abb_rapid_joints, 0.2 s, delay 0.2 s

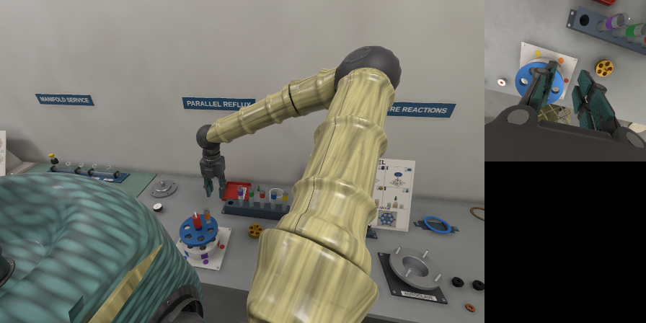R joints 113 14 59 108 -74 -61 -104, 634 98 224, 0 0 -100, 13 -99 0, 37. Torso joints 746. Base. Camera 24 -238 789, 79 29 -54, 32 -95 -4
MoveAbsJ [113.3,14.2,59.2,107.8,-73.6,-61.0,-104.3], vmax, fine, tool0;
g_MoveTo 37.4;
Set_torso [746.3];
Set_base [0.0,0.0,0.0];

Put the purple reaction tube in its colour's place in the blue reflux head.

MoveAbsJ [109.8,16.4,58.0,98.0,-72.8,-62.8,-115.3], vmax, fine, tool0;
g_MoveTo 37.3;
Set_torso [747.6];
